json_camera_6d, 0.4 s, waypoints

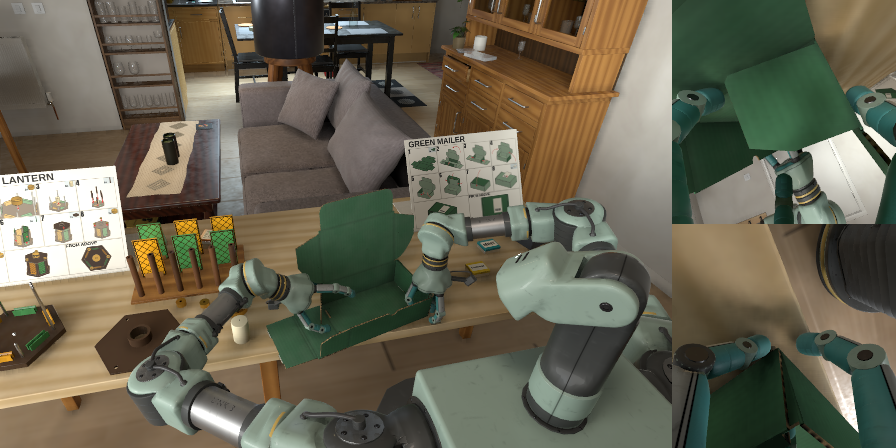R 234 227 1081, -1 88 48, -65 36 -67, 25, tips 0 -22 145, 19 9 146, -16 10 143. L -9 195 1049, 74 32 59, -39 -50 77, 110, tips 0 64 147, 53 -32 147, -55 -32 147. Base. Camera 1605, 1 -83 -56
{"right": {"position": [0.234, 0.227, 1.081], "rotation": [0.760, 0.316, -0.568, -0.650, 0.362, -0.669], "gripper": 0.025, "thumb": [0.000, -0.022, 0.145], "index": [0.019, 0.009, 0.146], "middle": [-0.016, 0.010, 0.143]}, "left": {"position": [-0.009, 0.195, 1.049], "rotation": [-0.540, 0.805, 0.245, -0.395, -0.499, 0.771], "gripper": 0.110, "thumb": [0.000, 0.064, 0.147], "index": [0.053, -0.032, 0.147], "middle": [-0.055, -0.032, 0.147]}, "base": [0.000, 0.000, 0.000]}

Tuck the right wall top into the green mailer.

{"right": {"position": [0.231, 0.210, 1.079], "rotation": [0.754, 0.331, -0.567, -0.656, 0.366, -0.660], "gripper": 0.041, "thumb": [0.000, -0.026, 0.148], "index": [0.021, 0.011, 0.146], "middle": [-0.030, 0.017, 0.149]}, "left": {"position": [-0.006, 0.203, 1.055], "rotation": [-0.529, 0.807, 0.260, -0.397, -0.507, 0.765], "gripper": 0.119, "thumb": [0.000, 0.061, 0.147], "index": [0.072, -0.032, 0.144], "middle": [-0.055, -0.032, 0.147]}, "base": [0.000, 0.000, 0.000]}
